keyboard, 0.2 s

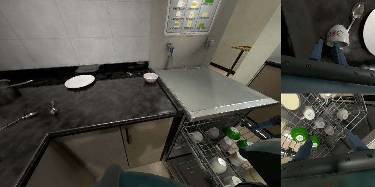R 568 399 234, -27 93 25, -90 -34 29, 89. L -789 291 3, 9 90 42, 98 -1 -19, 28. Base. Head -14 37. Camera 1225, 0 60 80, 100 0 0

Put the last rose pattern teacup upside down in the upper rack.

L> d2 f20 w8 k2 q1 j1
